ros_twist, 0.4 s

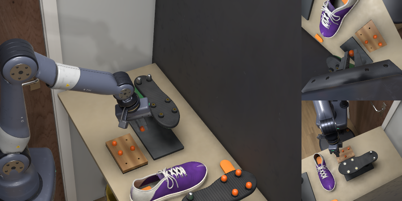R 479 124 184, 32 9 -94, -95 2 -32, 16. Camera 377 -1030 1442, 8 71 -70, 100 -7 4

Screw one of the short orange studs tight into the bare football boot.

twist: {linear: {x: 0.050, y: 0.029, z: 0.149}, angular: {x: -0.62, y: -0.07, z: 1.98}}
gripper: {position: 0.000}
